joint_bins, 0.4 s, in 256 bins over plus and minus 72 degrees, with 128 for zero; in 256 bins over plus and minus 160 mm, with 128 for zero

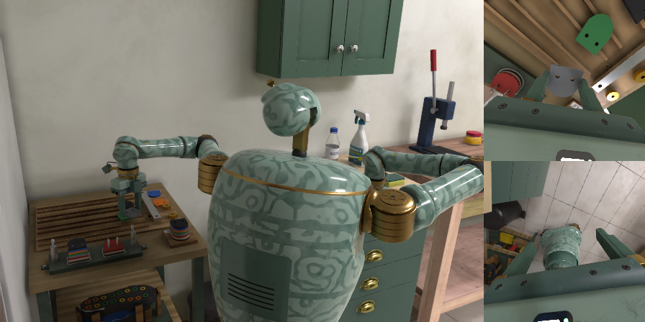R joints 114 37 -102 118 -113 98 -130, 432 -129 936, 0 0 -100, 0 -100 0, 110. L joints 97 34 86 126 -50 -120 -36, 73 567 940, -1 0 -100, 99 -12 -1, 53. Torso joints 250. Base. Camera -859 -369 1564, 83 46 -33, 49 -87 2

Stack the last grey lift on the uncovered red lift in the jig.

128 128 128 128 128 128 128 255 137 135 122 131 117 135 172 113 128 128 128 128
